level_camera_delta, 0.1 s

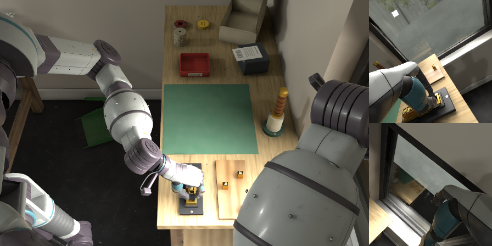R 345 654 403, 0 100 0, 98 0 18, 119, tips 21 -14 152, 30 130 154, 6 130 155. L 30 1181 634, 14 99 -1, -99 14 -6, 4, tips 22 -40 153, 24 -74 155, 9 -56 79. Base. Camera 1244, 0 78 62, 100 -1 0

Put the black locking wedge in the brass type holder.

R500500500 L500505500500500501496t502478493i503523492m500500500
